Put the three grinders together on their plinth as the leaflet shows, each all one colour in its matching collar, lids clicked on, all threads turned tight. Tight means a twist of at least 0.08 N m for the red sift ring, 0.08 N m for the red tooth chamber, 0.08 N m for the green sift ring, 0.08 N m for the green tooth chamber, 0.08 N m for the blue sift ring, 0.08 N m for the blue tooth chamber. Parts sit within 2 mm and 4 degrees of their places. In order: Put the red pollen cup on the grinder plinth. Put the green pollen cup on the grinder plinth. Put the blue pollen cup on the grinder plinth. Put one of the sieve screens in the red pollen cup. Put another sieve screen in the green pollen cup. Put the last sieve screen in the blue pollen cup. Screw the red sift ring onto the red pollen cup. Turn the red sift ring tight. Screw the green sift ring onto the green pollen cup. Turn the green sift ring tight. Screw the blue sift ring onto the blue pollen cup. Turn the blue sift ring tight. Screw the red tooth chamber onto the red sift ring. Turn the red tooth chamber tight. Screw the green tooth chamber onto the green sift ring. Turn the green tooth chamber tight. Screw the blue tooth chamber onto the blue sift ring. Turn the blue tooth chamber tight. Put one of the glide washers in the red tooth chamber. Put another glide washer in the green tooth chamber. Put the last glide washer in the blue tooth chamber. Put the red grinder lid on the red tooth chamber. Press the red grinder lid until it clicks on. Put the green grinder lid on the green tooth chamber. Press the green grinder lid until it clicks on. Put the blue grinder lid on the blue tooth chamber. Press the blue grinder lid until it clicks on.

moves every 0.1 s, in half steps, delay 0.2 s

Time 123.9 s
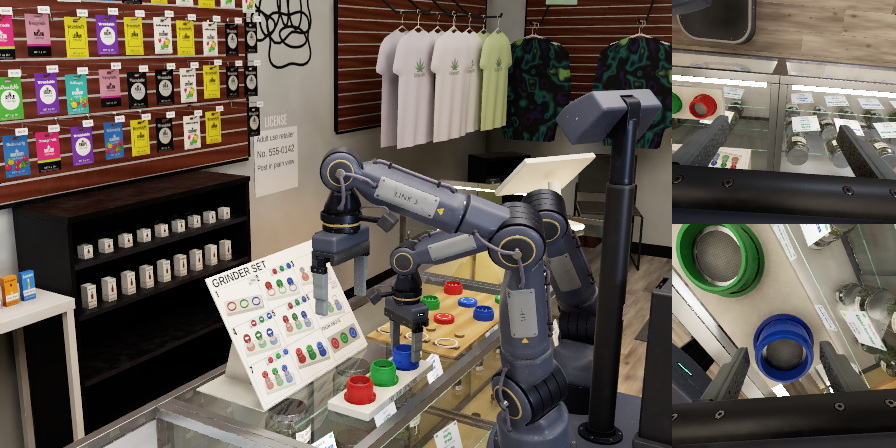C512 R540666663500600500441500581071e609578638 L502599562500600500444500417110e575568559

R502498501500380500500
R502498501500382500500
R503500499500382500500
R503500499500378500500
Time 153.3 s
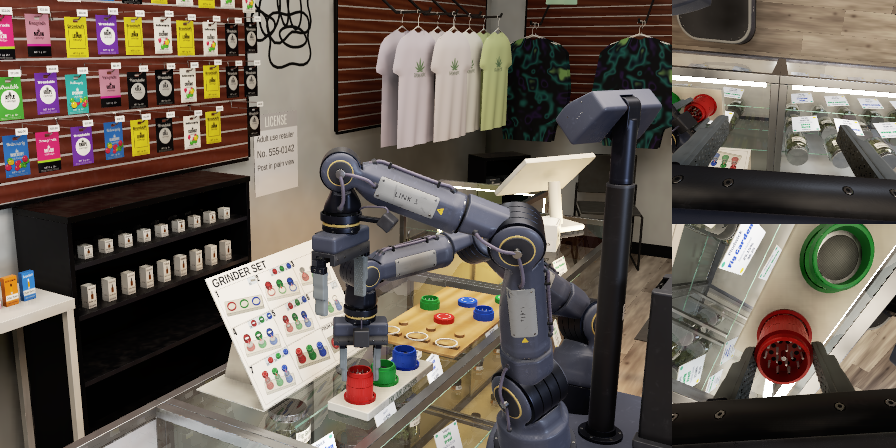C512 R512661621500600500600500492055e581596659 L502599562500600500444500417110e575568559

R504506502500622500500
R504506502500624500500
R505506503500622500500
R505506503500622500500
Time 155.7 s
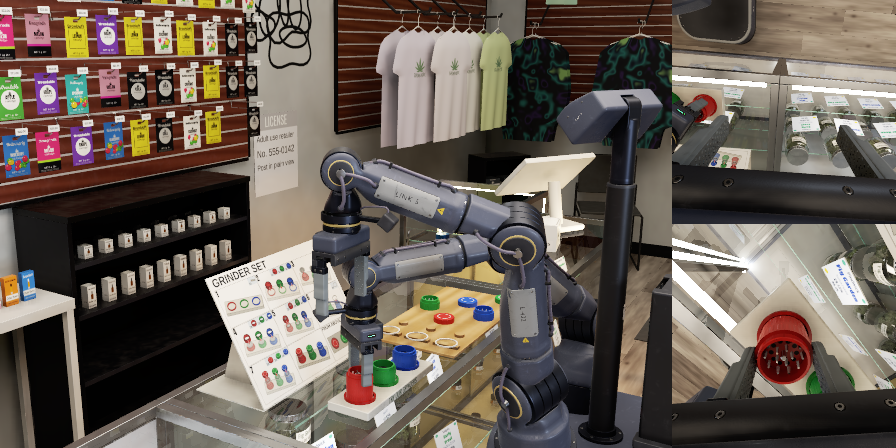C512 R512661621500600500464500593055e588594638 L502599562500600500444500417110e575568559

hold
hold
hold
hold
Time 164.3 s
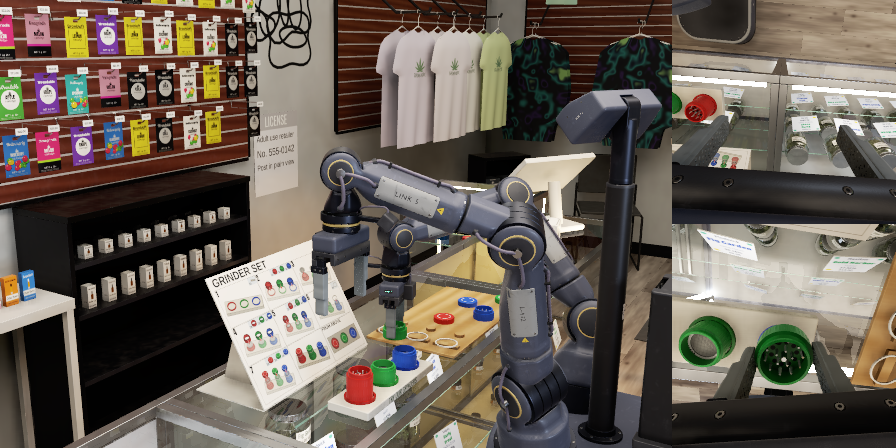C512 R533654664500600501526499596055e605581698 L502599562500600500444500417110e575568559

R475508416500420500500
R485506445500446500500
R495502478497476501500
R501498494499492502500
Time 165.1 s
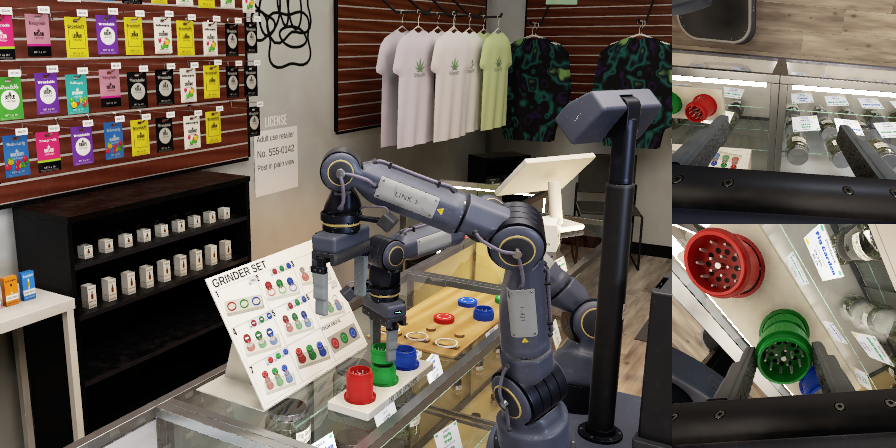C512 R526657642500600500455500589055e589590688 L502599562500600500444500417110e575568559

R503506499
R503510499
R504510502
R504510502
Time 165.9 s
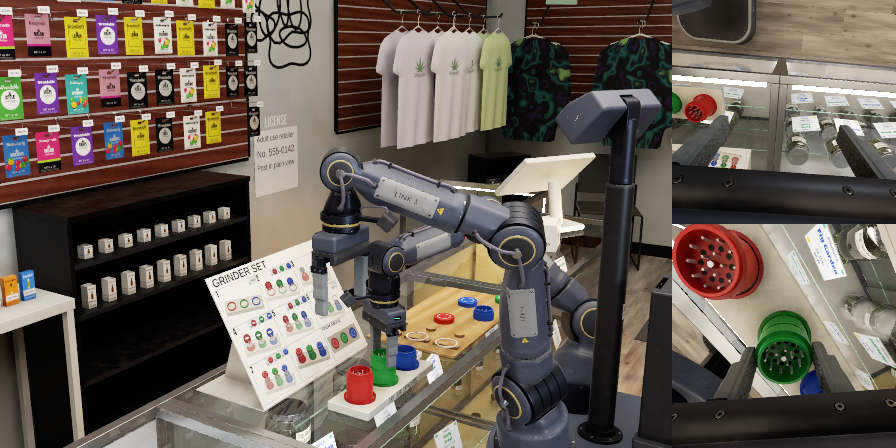C512 R526660642500600500455500589055e588591689 L502599562500600500444500417110e575568559

hold
hold
R502506501500526500500
R502506501500556500500
R503506499500586500500
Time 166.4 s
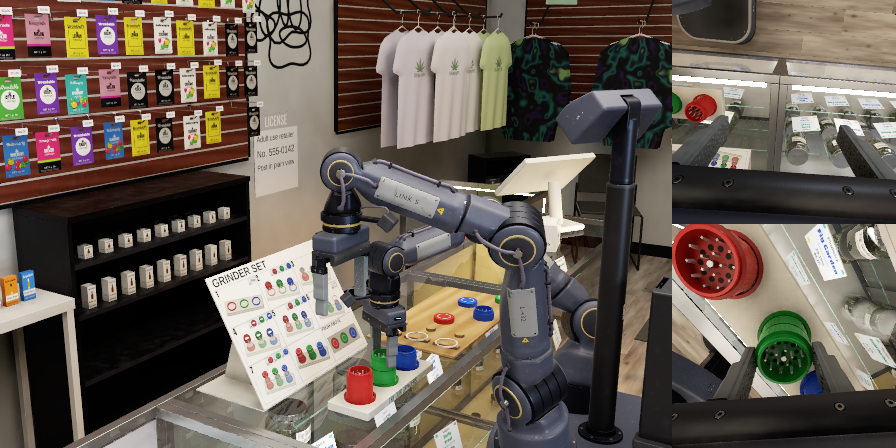C512 R526660642500600500456500590055e588591689 L502599562500600500444500417110e575568559

R503506499500606500500
R503506499500616500500
R503506499500620500500
R503506499500620500500
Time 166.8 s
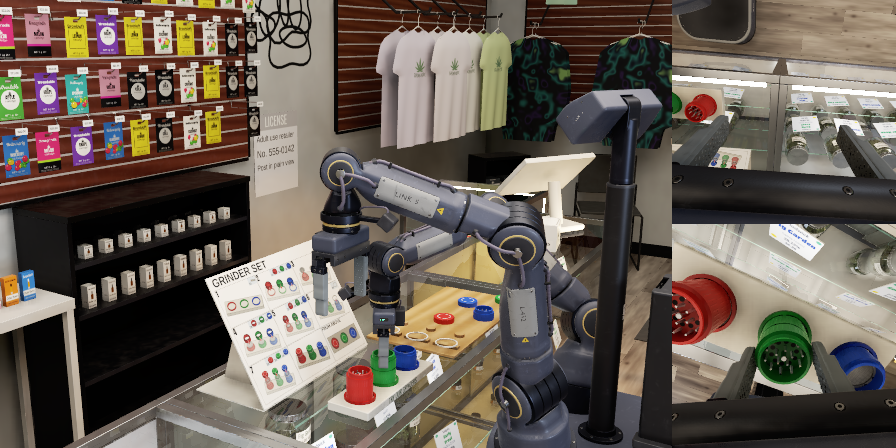C512 R526660642500600500518500598055e590588686 L502599562500600500444500417110e575568559

R503506499500622500500
R502506501500618500500
R502506501500620500500
R504506502500620500500
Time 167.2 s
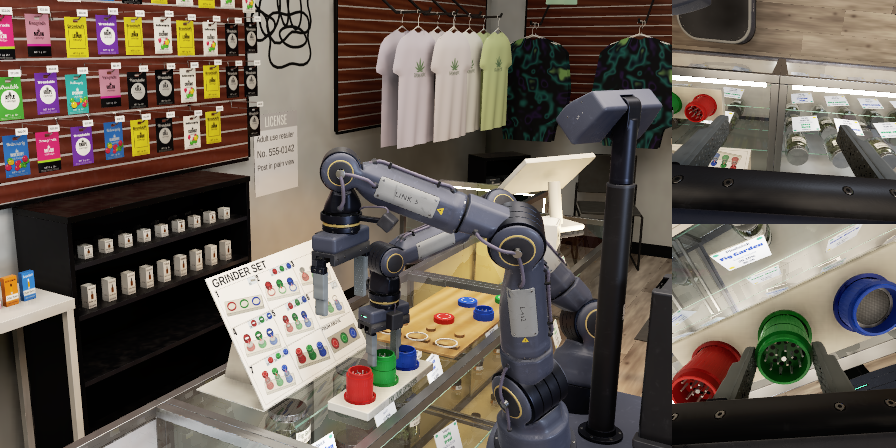C512 R526660642500600500585500552055e592585681 L502599562500600500444500417110e575568559

R504506500500620500500
R504506500500622500500
R504506500500624500500
R504506500499620502500
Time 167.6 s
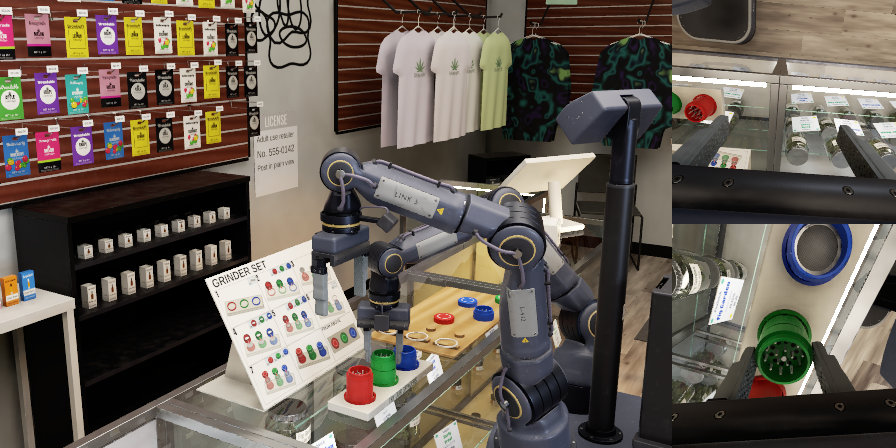C512 R526660642500600500596500470055e594582675 L502599562500600500444500417110e575568559

R504506500499620502500
R504506500498622499500e511494461
R504506500498620499500
R504506500500618500500
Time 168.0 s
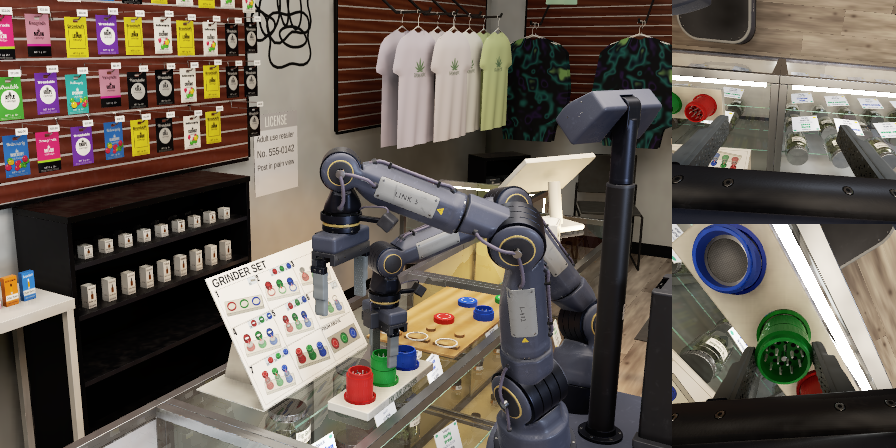C512 R526660642500600500540500408055e596580669 L502599562500600500444500417110e575568559

R504506500500620500500
R504506500500622500500
R504506500500622500500
R503506499500622500500
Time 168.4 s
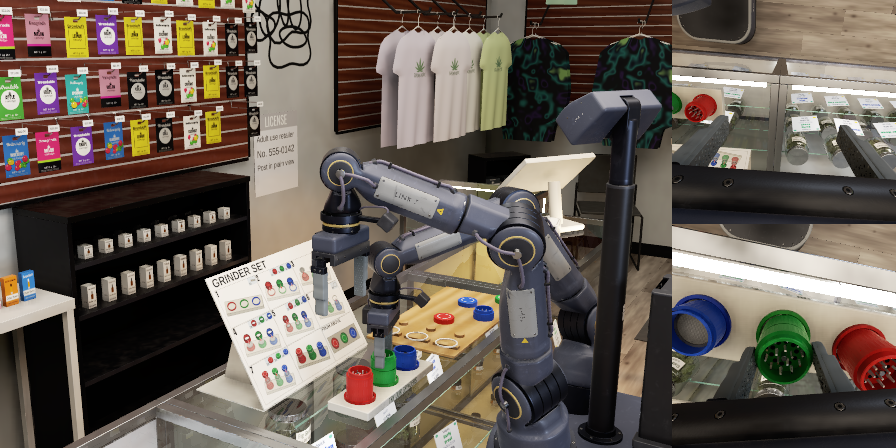C512 R526661642500600500459500409055e598579661 L502599562500600500444500417110e575568559

R503506499500620500500
R503506499500622500500
R503506499500620500500
R503506499500622500500
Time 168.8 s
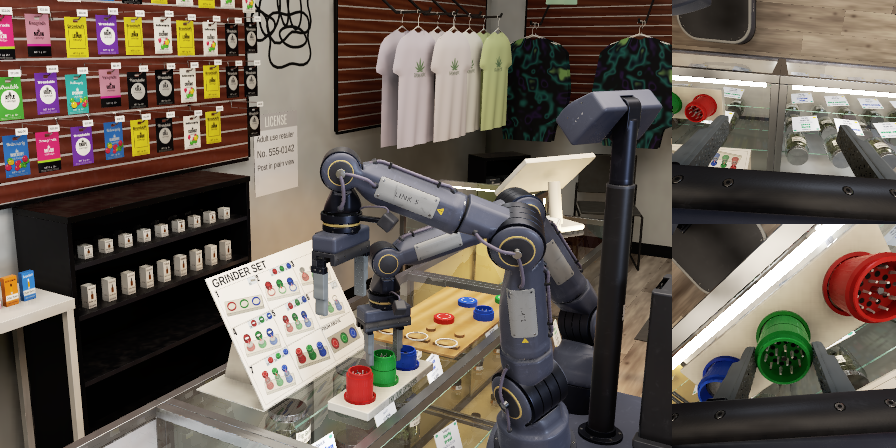C512 R526661642500600500405500470055e600579654 L502599562500600500444500417110e575568559

R503506499500622500500
R503506499500622500500
R503506499500616500500
R503506499500600500500
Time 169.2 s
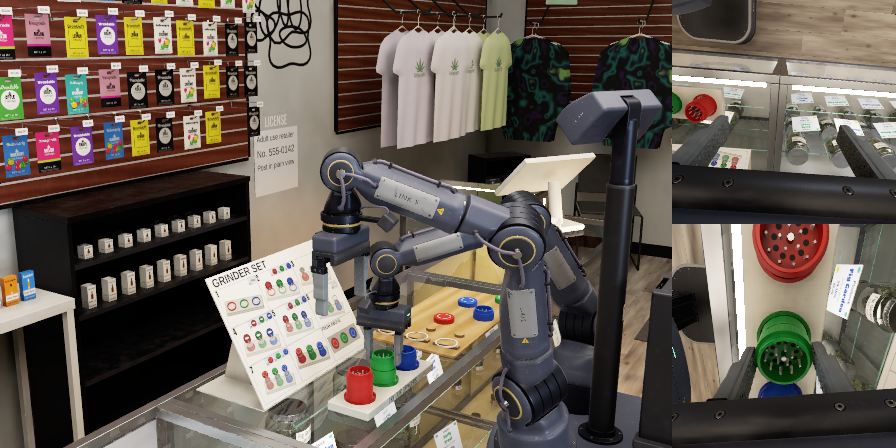C512 R526661642500600500415500552055e601580647 L502599562500600500444500417110e575568559

R503506499500578500500
R503506499500544500500
hold
R503506499500504500500
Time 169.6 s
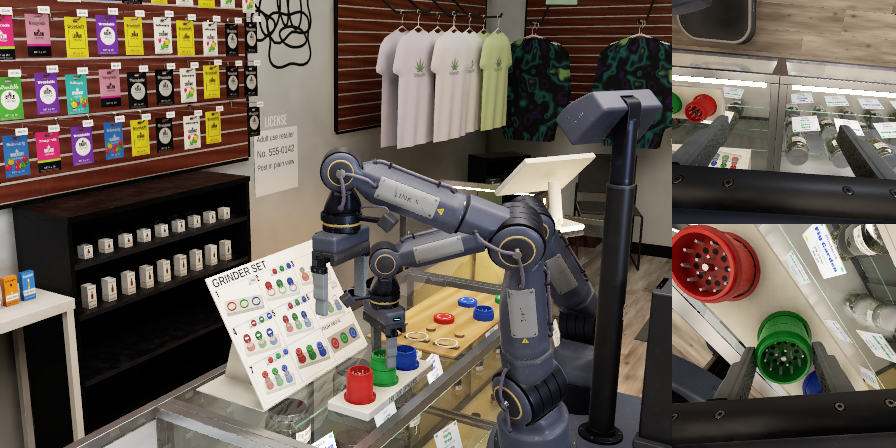C512 R526661642500600500462500593055e601581641 L502599562500600500444500417110e575568559

hold
hold
R503502499500500500516
R503500499
hold
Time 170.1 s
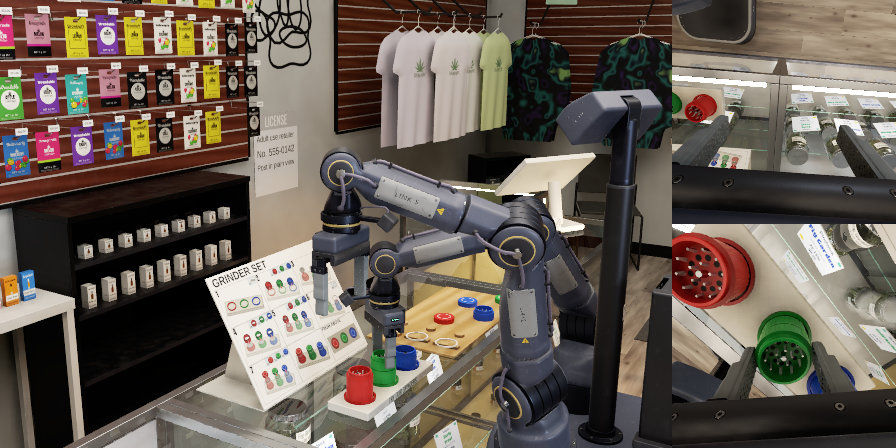C512 R526661642500600500466500594055e602582640 L502599562500600500444500417110e575568559

R503500499500494500500
R504498502500474500500
R504496502499446502500
R504498502499418502500
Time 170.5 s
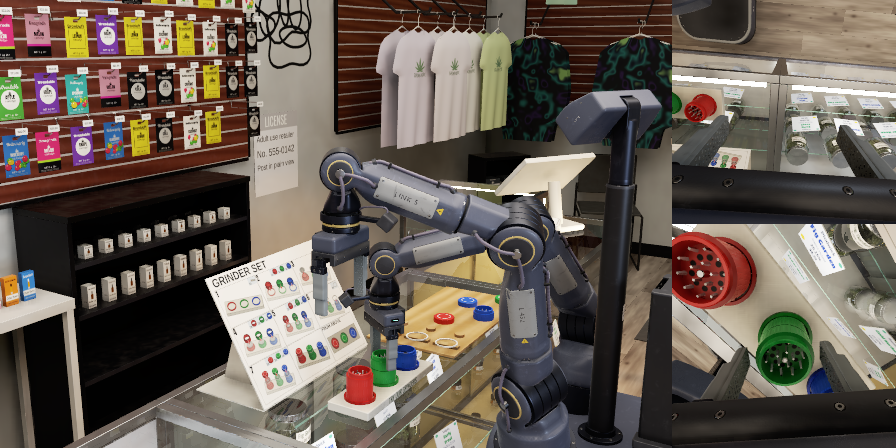C512 R526661642500600500462500593071e601582640 L502599562500600500444500417110e575568559

R504500502500396500500
R502498501500384500500e495494529
R502498501500378500500
R503498499500382500500
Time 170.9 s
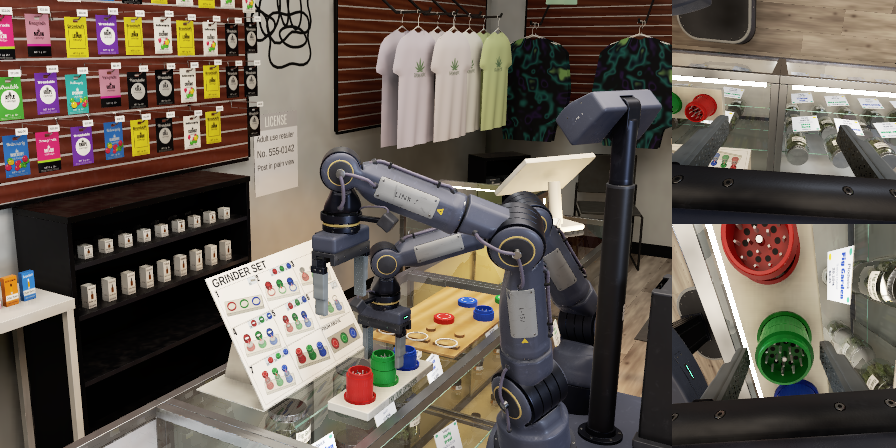C512 R526661642500600500416500554071e601580645 L502599562500600500444500417110e575568559

R504498500500382500500
R504498502500382500500
R502500501500380500500
R502500501500380500500
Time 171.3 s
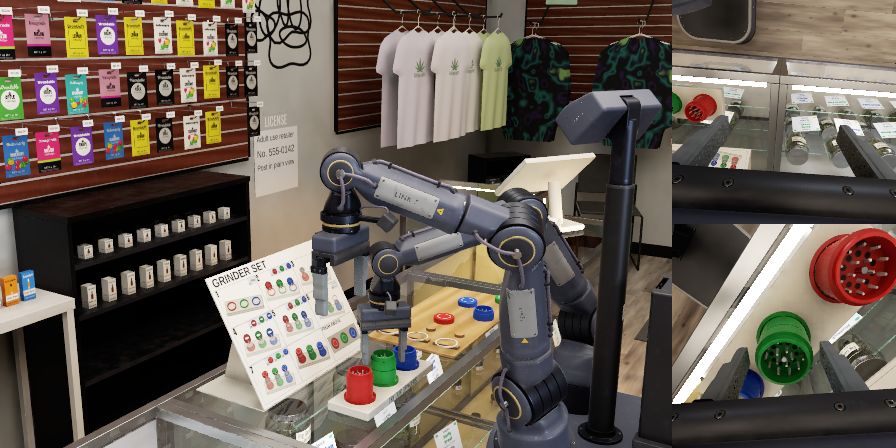C512 R526661642500600500404500473071e600579652 L502599562500600500444500417110e575568559

R503498499500380500500
R504498500500380500500
R504498502500382500500
R504500502500380500500
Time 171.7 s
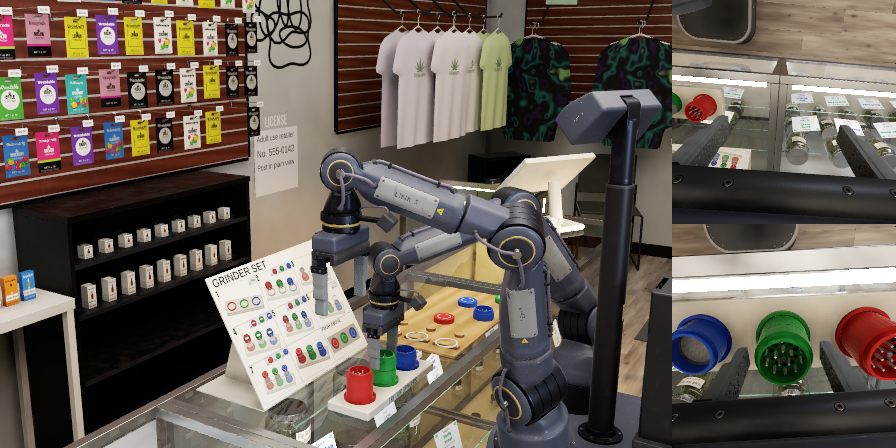C512 R526661642500600500457500410071e599579660 L502599562500600500444500417110e575568559

R502498501500380500500
R503498499500380500500
R503498499500380500500
R504500502500380500500
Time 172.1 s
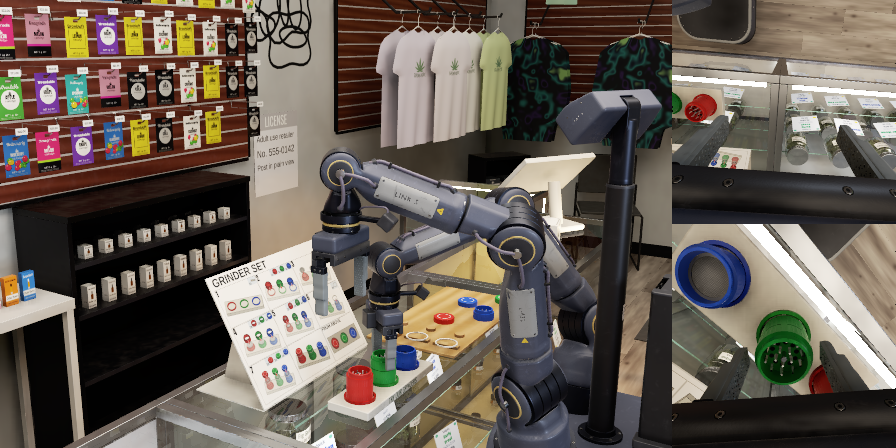C512 R526661642500600500539500408071e597580667 L502599562500600500444500417110e575568559

R504500502500380500500
R504500502500382500500
R503498499500382500500
R503498499500380500500
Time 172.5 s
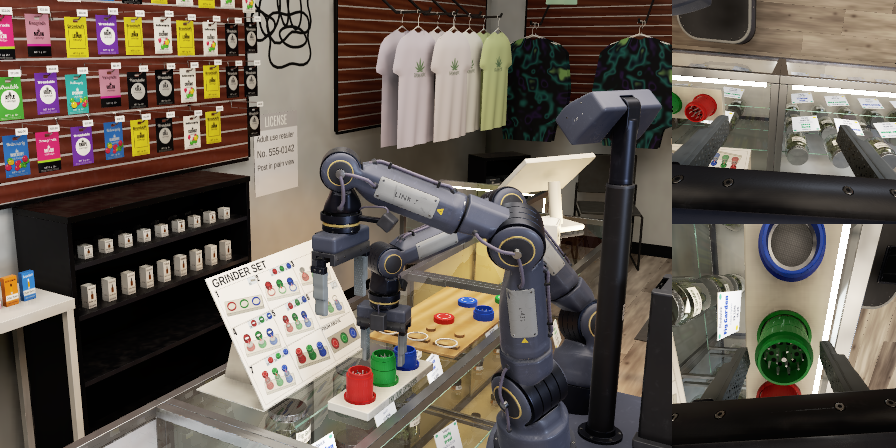C512 R526661642500600500595500469071e595581673 L502599562500600500444500417110e575568559

R503498499500380500500
R504500502500382500500
R504500502500382500500
R502498501500380500500
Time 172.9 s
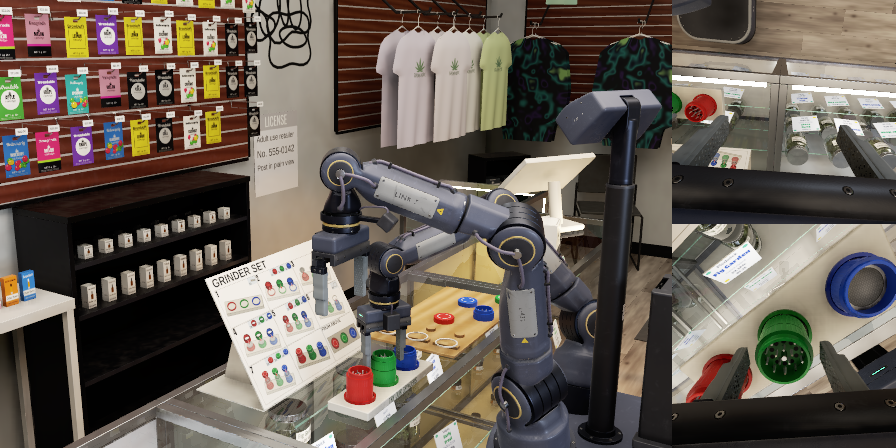C512 R526661642500600500586500551071e593584679 L502599562500600500444500417110e575568559

R503498499500378500500
R502500501500380500500
R504500502500386500500
R504498502500404500500
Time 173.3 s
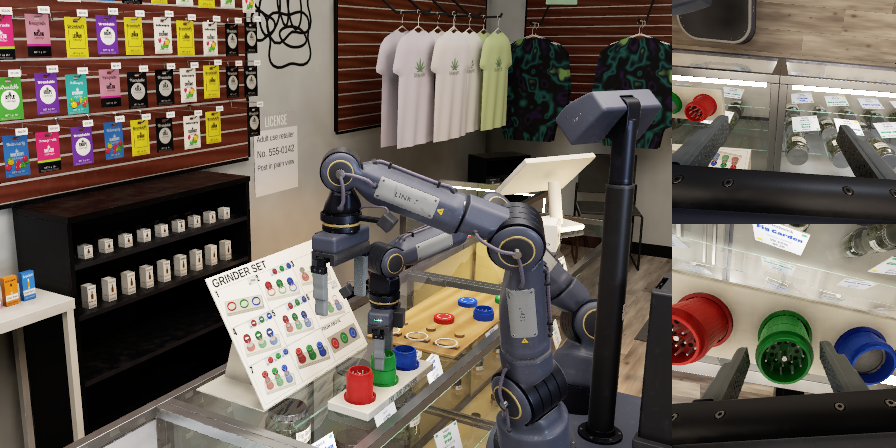C512 R526661642500600500518500598071e590588684 L502599562500600500444500417110e575568559

R503498499500426500500
R503498499499460502500
R503498499499484502500
R504498502500498500500
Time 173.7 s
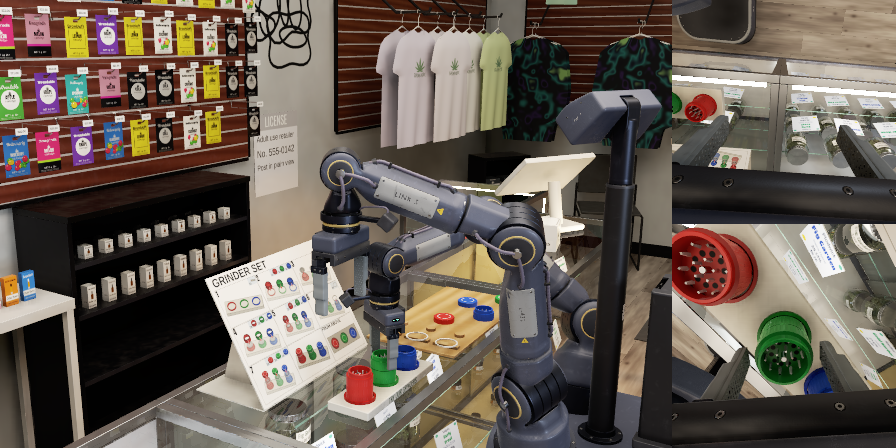C512 R526661642500600500457500590071e588591688 L502599562500600500444500417110e575568559

hold
hold
hold
hold
R504498502
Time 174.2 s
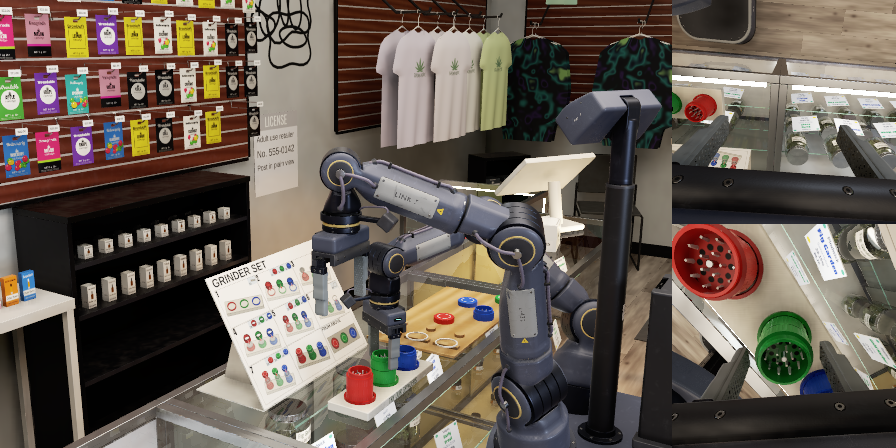C512 R526661642500600500455500589071e588591689 L502599562500600500444500417110e575568559

hold
hold
R504500502
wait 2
R504498502500500500460
R504498500500500500460
R503498499500500500460
R503498499500500500460
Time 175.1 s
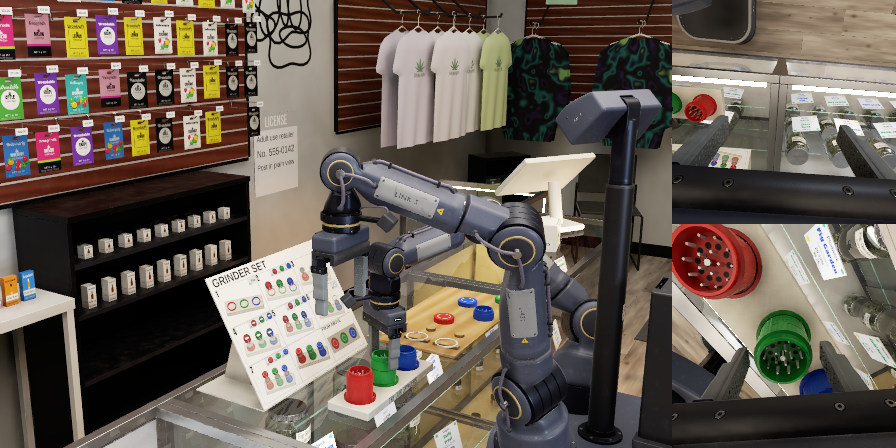C512 R526661642500600500455500589070e588591689 L502599562500600500444500417110e575568559

R502498501499500502490
R502498501499500502490
R502500501500500500490
R502502501500500500500
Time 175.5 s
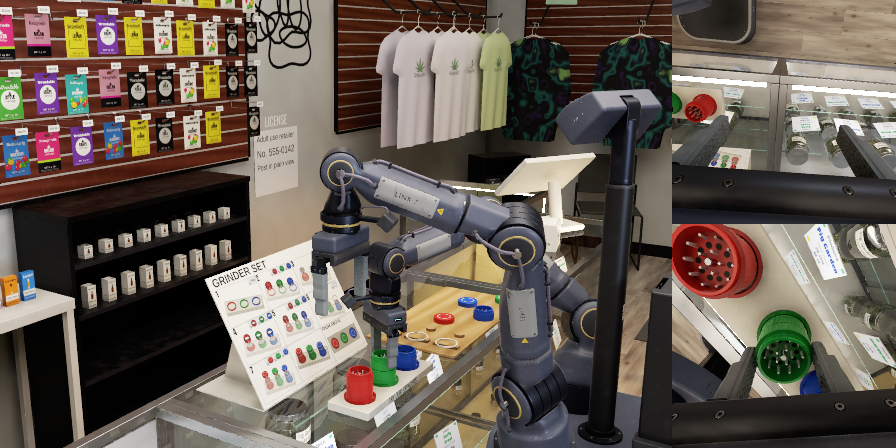C512 R526661642500600500455500589055e588591689 L502599562500600500444500417110e575568559

R502504501500514500500
R502504501499538502500
R502504501499568502500
R502504501500598500500
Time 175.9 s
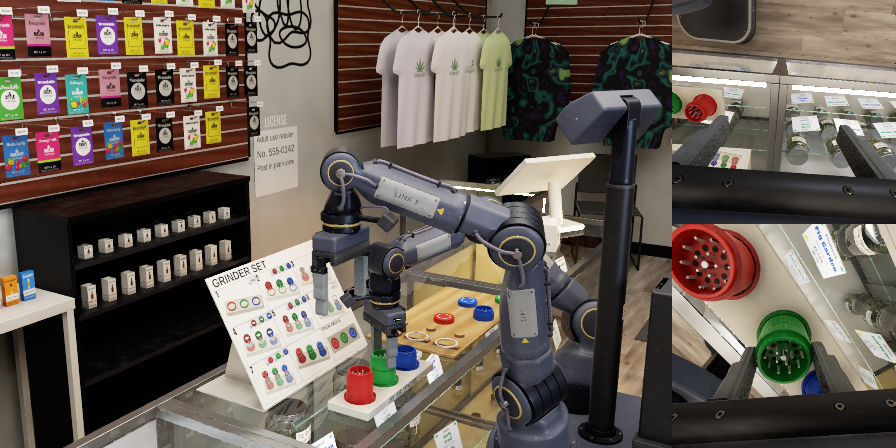C512 R526661642500600500461500592055e588591689 L502599562500600500444500417110e575568559

R502506501500614500500
R502506501500618500500
R502506501499620502500
R501506503500622500500
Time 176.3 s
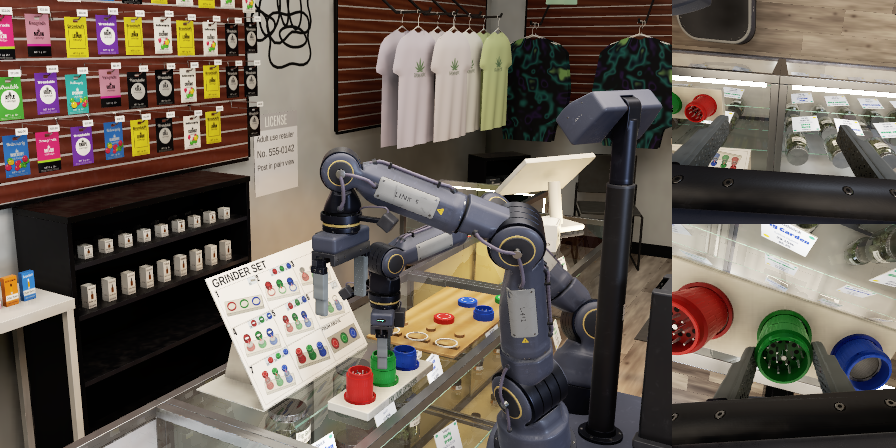C512 R526661642500600500518500598055e590588685 L502599562500600500444500417110e575568559

R503506504500620500500
R503506504500620500500
R503506504502622501500
R503506504503620499500
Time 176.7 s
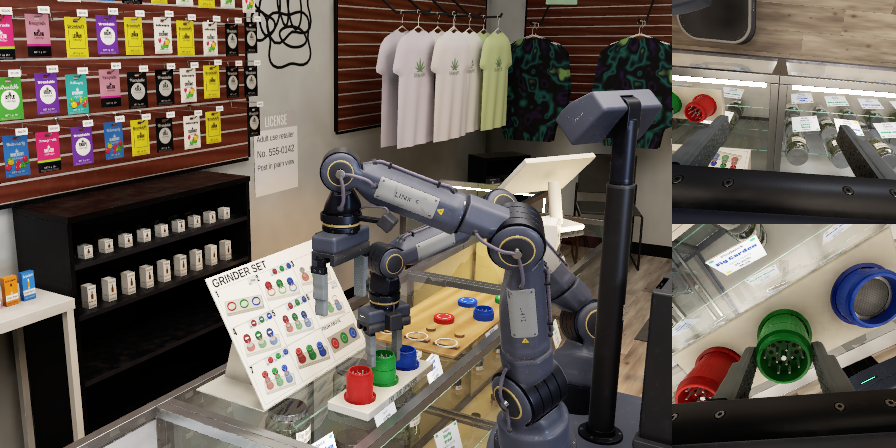C512 R526661642500600499590500543055e592585680 L502599562500600500444500417110e575568559

R504506504500620500500
R504506504500620500500
R504506504501622498500
R505506503501620498500e509490460
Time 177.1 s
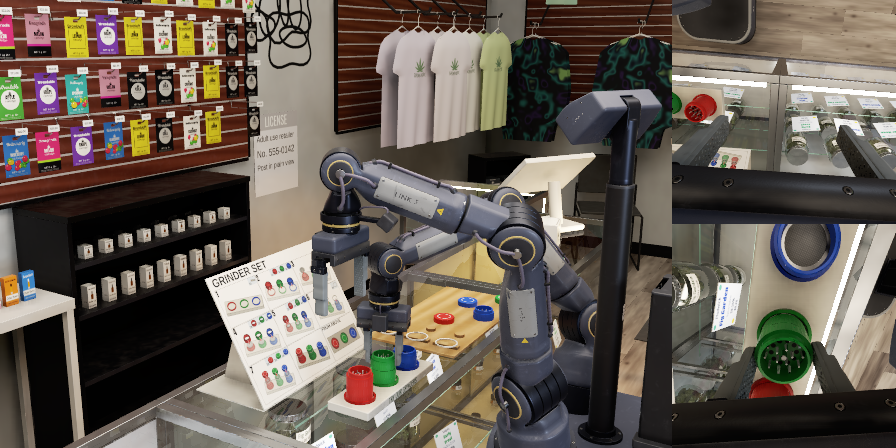C512 R526661642499600499592500460055e594582675 L502599562500600500444500417110e575568559

R505506503501622498500
R505506503501620498500
R506506501501620498500
R506506501500622500500
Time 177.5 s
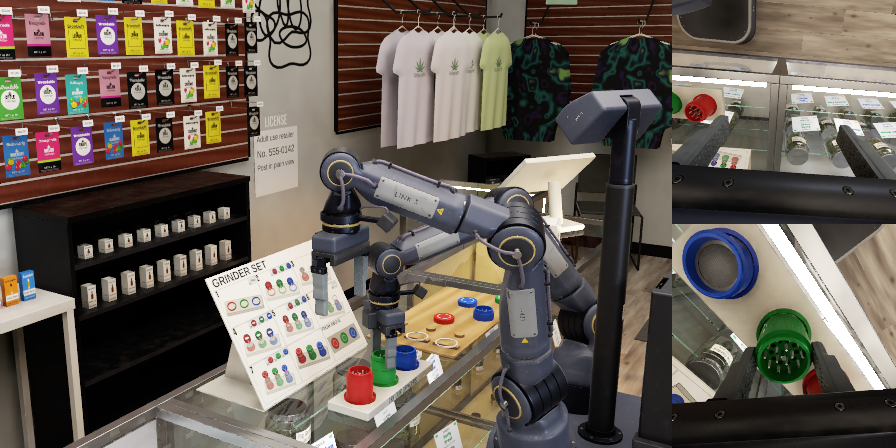C512 R525661642500600500532500405055e597580667 L502599562500600500444500417110e575568559

R506506501500622500500
R506506501501622498500
R506506501499620497500
R507506499498620499500
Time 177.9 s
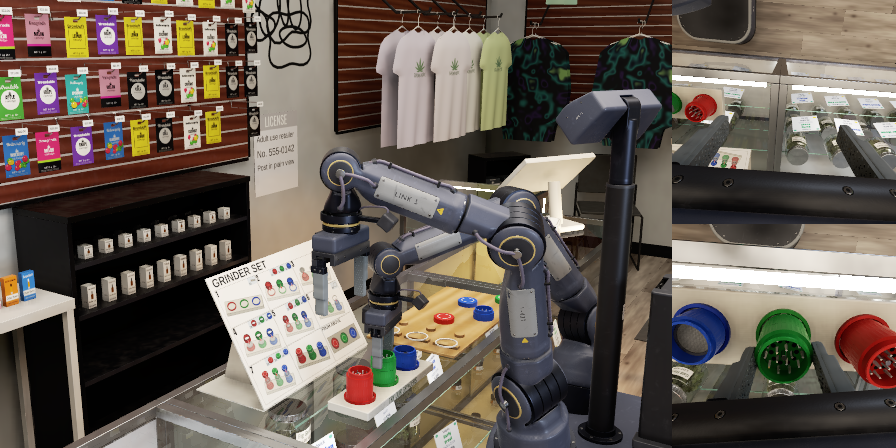C512 R525661642499600500449500414055e599579661 L502599562500600500444500417110e575568559

R507506499500622500500
R505508498500618500500
R505508498498618499500
R505510498498618499500
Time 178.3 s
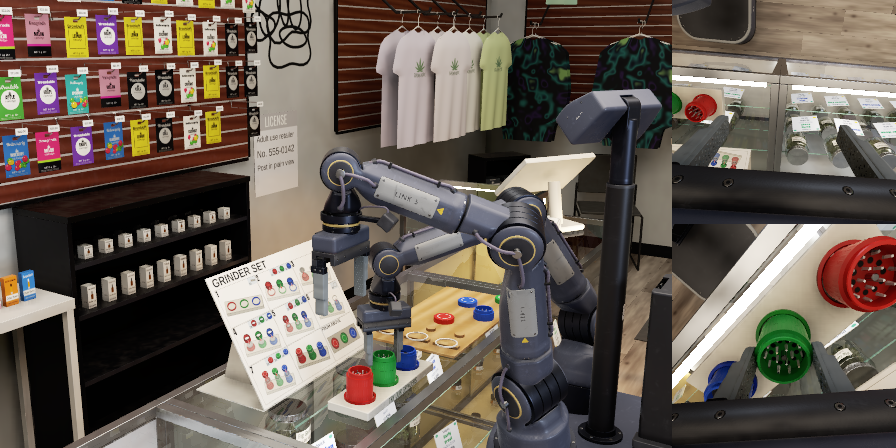C512 R526661642499600500402500482055e600578654 L502599562500600500444500417110e575568559

R505510498500620500500
R503510499500624500500
R503510499498610499500e500516455
R503510499500592500500e499516462
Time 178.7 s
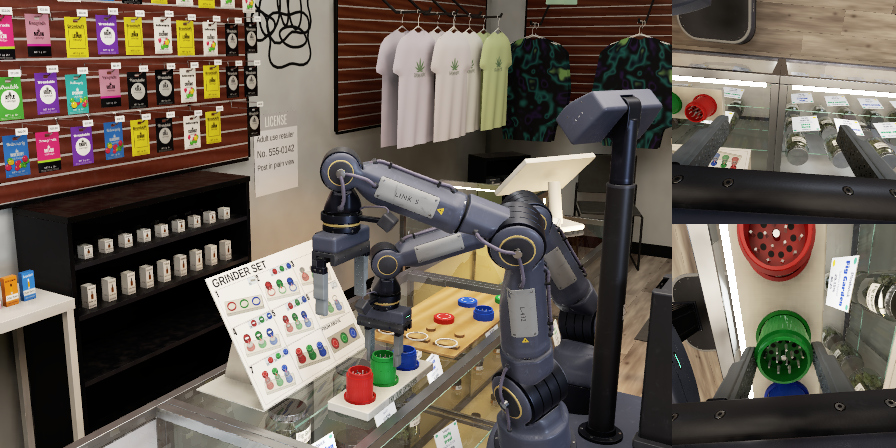C512 R526661642500600500420499560055e601580646 L502599562500600500444500417110e575568559

R503510499500560500500e499510475
R502510501500530500500
hold
hold
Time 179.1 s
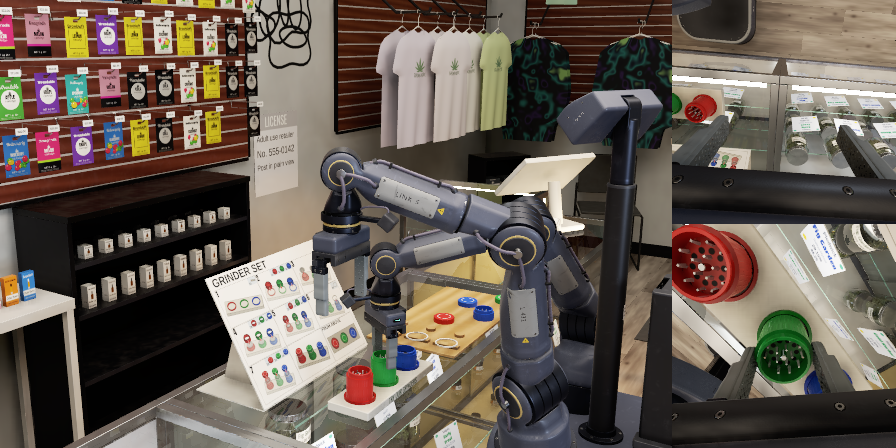C512 R526661642500600500463500593055e602582639 L502599562500600500444500417110e575568559

R502506501500504500513
R502502501
R502500501
R502500501499500502500
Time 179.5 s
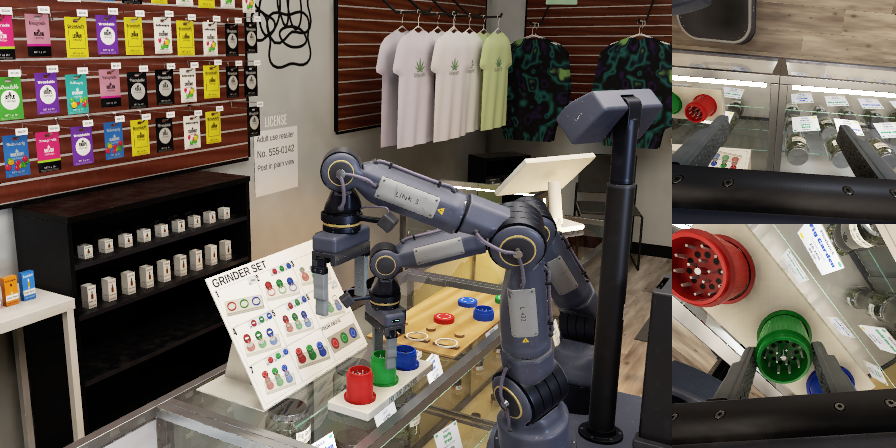C512 R526661642500600500465500594055e602582639 L502599562500600500444500417110e575568559

hold
hold
hold
hold
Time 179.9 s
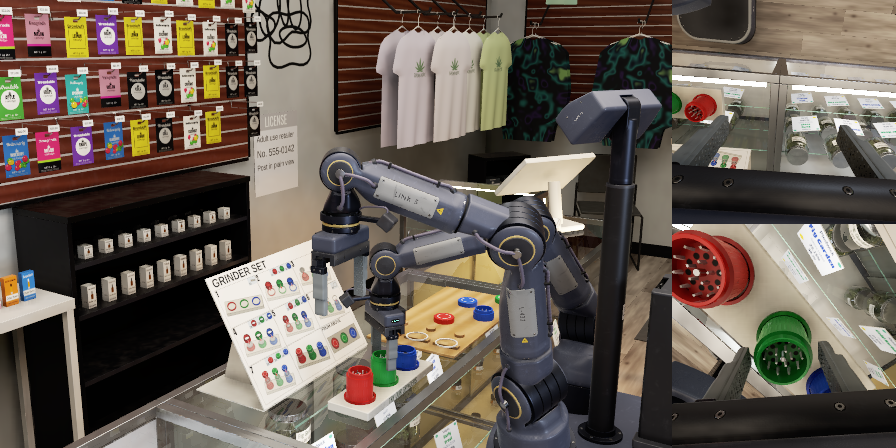C512 R526661642500600500465500594068e602582639 L502599562500600500444500417110e575568559

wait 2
R504490502
R504478502
R502462501
R504454502
R509464509500496500500
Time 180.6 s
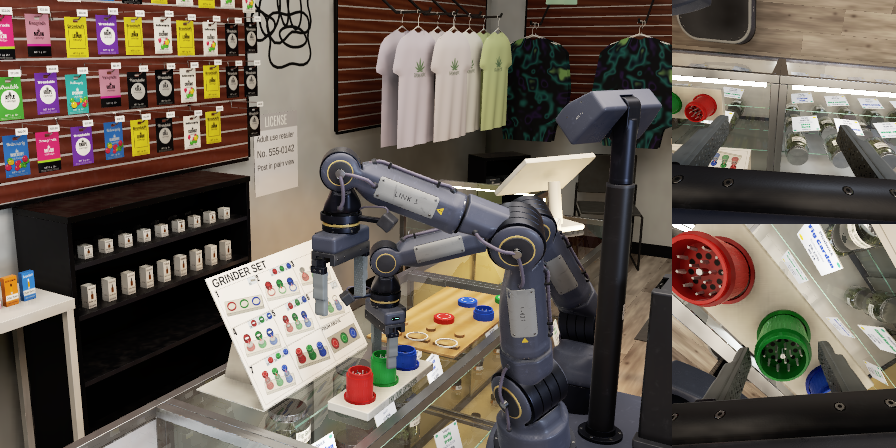C512 R526659642500600500465500594068e602581639 L502599562500600500444500417110e575568559

R519482521500488500500
R538494550500470500500
R559498578500454500500
R576498603500440500500
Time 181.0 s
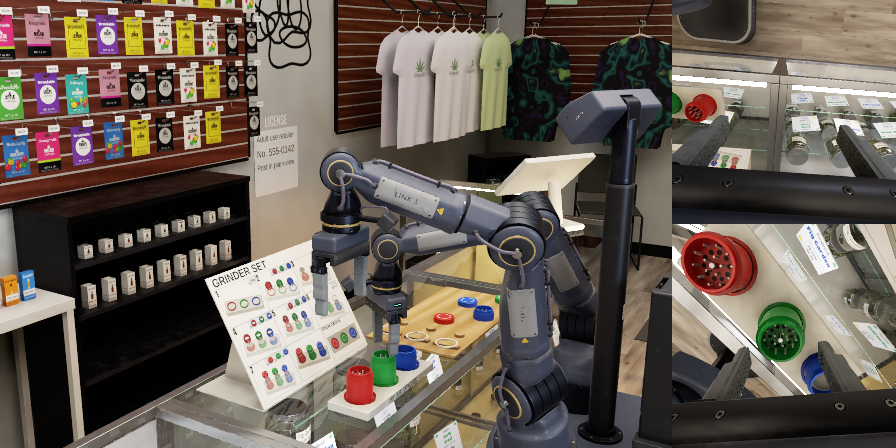C512 R527653644500600500462500592068e605579641 L502599562500600500444500417110e575568559

R582498610500434500500
R585498613500432500500
R584500613501432498500
R585500616503432499500
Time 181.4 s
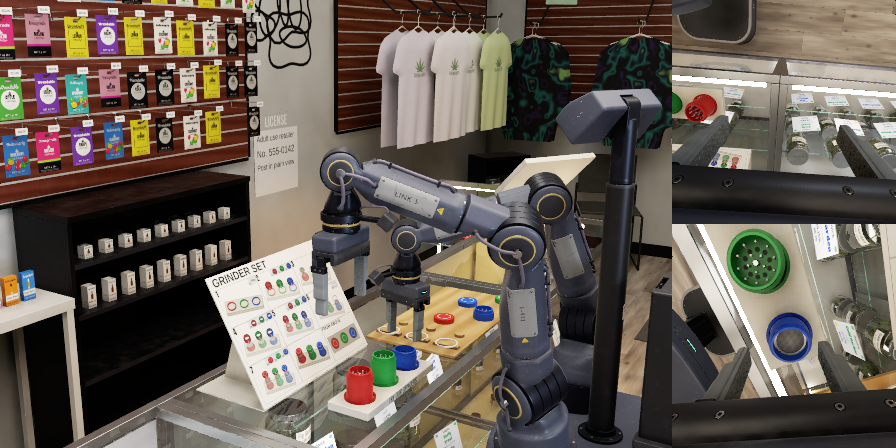C512 R541653663500600500429500571068e616570655 L502599562500600500444500417110e575568559

R585500616502432501500
R584504613500432500500
R584508613501432498500
R584516613501430498500
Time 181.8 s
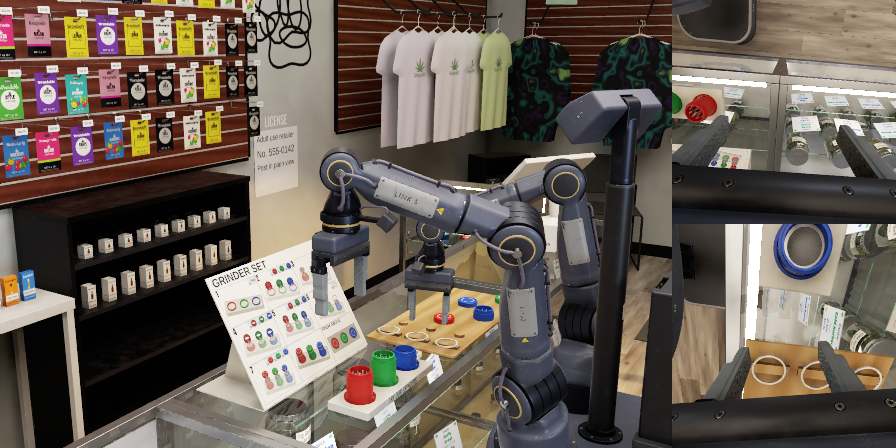C512 R558653686499600500405499530068e630565672 L502599562500600500444500417110e575568559

R584520613500430500500
R584524613502432501500
R583524612503432499500
R584524611503432499500
